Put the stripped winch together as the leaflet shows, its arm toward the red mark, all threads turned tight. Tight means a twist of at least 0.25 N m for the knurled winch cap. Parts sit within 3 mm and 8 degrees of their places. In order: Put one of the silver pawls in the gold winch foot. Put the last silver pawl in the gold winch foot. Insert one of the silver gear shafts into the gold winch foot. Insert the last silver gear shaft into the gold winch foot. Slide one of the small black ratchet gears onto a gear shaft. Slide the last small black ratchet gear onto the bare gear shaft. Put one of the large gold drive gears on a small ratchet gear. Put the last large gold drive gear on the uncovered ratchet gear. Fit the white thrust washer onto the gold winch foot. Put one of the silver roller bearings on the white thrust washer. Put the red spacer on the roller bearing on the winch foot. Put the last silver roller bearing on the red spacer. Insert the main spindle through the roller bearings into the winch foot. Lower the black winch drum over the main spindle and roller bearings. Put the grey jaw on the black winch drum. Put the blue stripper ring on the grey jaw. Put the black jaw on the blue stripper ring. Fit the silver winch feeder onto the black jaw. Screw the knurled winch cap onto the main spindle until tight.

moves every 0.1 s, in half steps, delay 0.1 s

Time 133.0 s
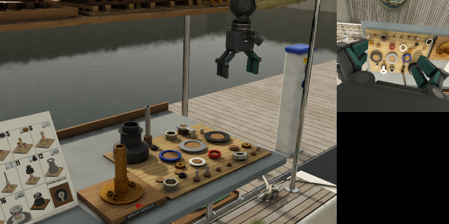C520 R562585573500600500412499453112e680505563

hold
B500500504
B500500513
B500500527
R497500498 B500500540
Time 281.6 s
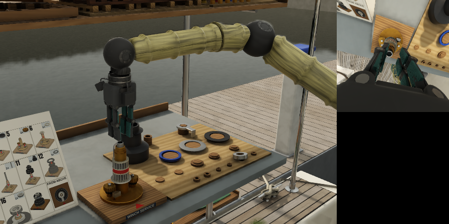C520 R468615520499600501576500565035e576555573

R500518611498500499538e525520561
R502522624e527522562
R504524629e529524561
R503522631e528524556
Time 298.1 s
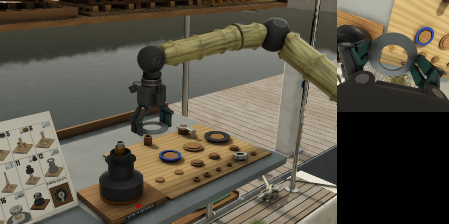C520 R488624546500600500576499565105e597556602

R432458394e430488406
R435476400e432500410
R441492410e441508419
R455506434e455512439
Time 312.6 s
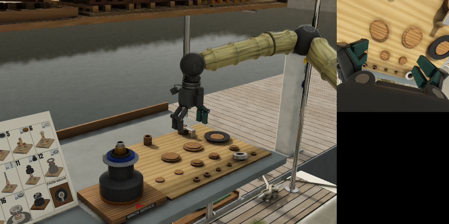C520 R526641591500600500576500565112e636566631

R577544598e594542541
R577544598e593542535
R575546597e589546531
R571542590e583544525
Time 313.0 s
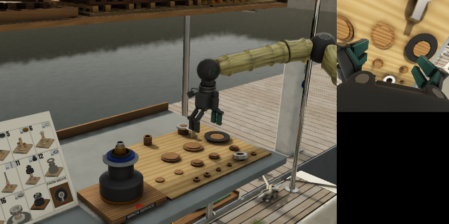C520 R543650613500600499576501565112e656575640

R564540581e575540518
R546534559e556530512
R531532539e533522507
R513526517e511514504
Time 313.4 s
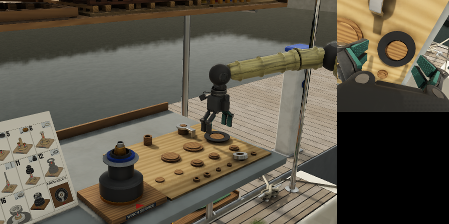C520 R556659628500600499576501565112e672584645

R504518505
R501508498
R499502497
hold
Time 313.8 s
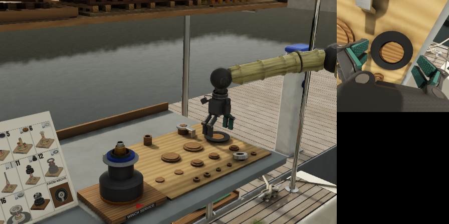C520 R557663630500600500576500565112e674586645

hold
R498498499
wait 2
R499496497
hold
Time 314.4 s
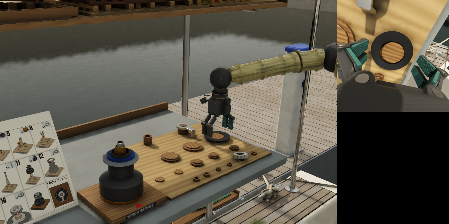C520 R556663630500600500576500565112e674586645

hold
R500500500
hold
R500504500
R501514498
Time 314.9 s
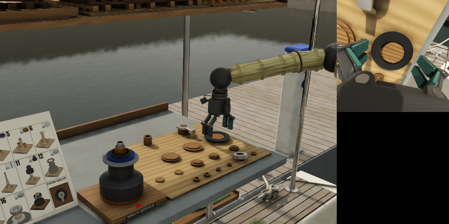C520 R556662630500600500576500565112e674586645

R499522497
R498524499
R498520499
R500516500
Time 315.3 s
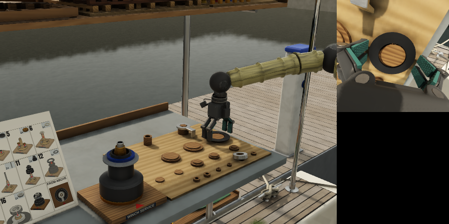C520 R556667630500600500576500565112e673587645

R500510500
hold
hold
R499498497502500501490
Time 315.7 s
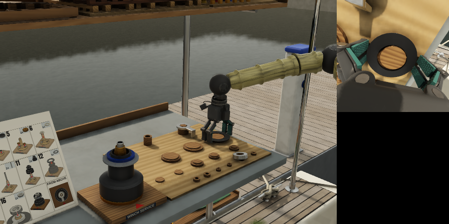C520 R556669630500600500576500565112e673587646

hold
hold
hold
hold
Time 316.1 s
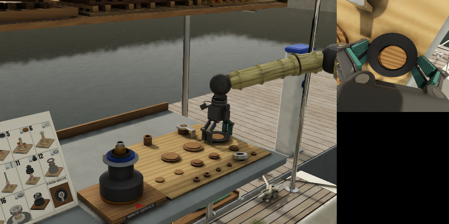C520 R556669630500600500576500565112e673587646

hold
hold
hold
R501500498500500500495
hold
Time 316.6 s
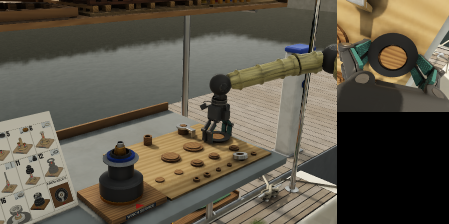C520 R556669630500600500576500565105e673587646

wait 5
R498502499
hold
hold
R501488498
R499474497
R493462489
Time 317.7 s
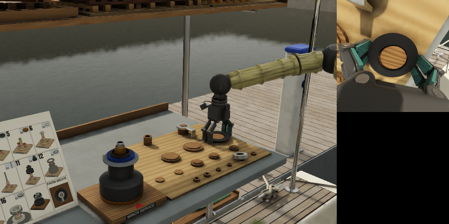C520 R556668630500600500576500565105e673587645

R484458477e484486495
R464456451e463476492
R443456427e436464486
R429452408e415454479
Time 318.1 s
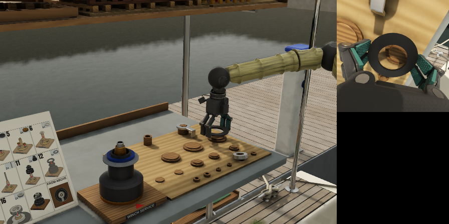C520 R552660625500600500576500565105e669583644

R423450397e408454472
R421448396e406454466
R423448397e405456461
R423448397e408454456
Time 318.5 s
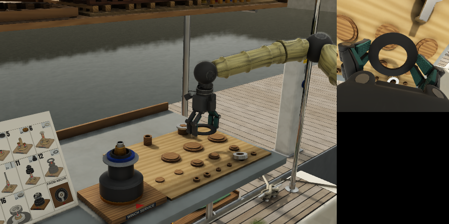C520 R536649604500600501576499565105e650573638

R423448397e408458451
R420448395e407462446
R421450396e407464441
R421450396e410466436
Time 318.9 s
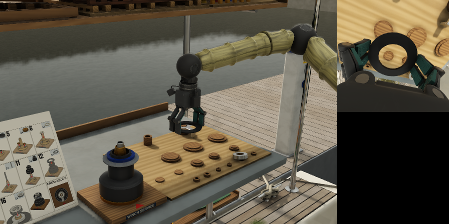C520 R519638582500600501576499565105e629564627

R423448397e413470431
R423448397e415472427
R422450399e415476423
R421452396e417480417
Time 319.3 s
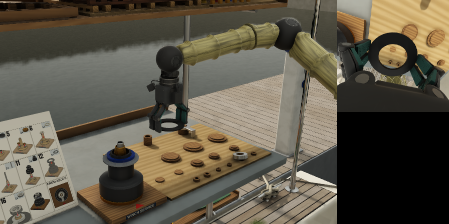C520 R502627560501600501576499565105e609557612

R421458396e419486413
R420466395e419492409
R420478395e419498404
R424490400e425506406
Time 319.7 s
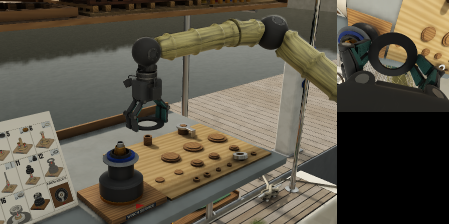C520 R485618537501600501576499565105e591553593

R433498412e435512416
R450506434e451514437
R467512458
R483516481
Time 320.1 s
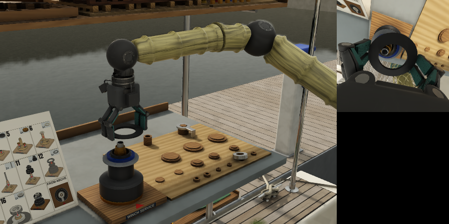C520 R470617518501600501576499565105e576556574

R494518494
hold
hold
hold
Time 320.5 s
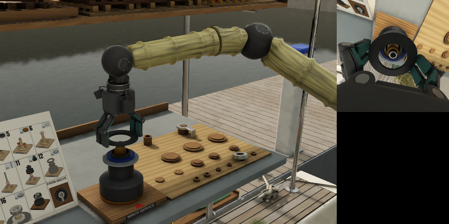C520 R468620516500600501576500565105e574557572

hold
R502500501
R502502501
R502510501
R499520502498500499500
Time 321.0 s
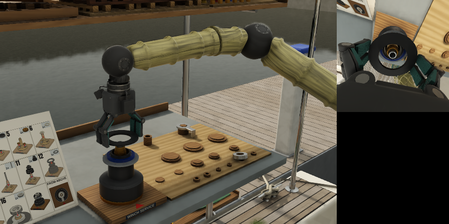C520 R468620516500600501576500565105e574557572

R499532502
R500538500
R501532498
R501522498e496516507
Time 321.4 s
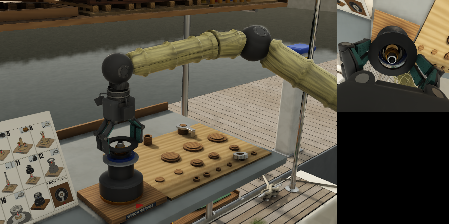C520 R468627516500600500576500565105e573559573

R500516500
R500516500
R500512500
R501510498
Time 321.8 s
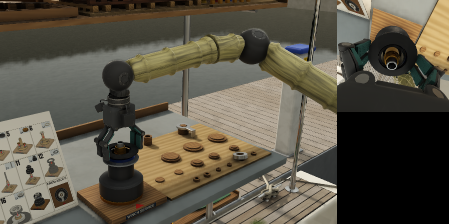C520 R468631516500600500576500565105e573562574

hold
hold
hold
R500500500501498498510
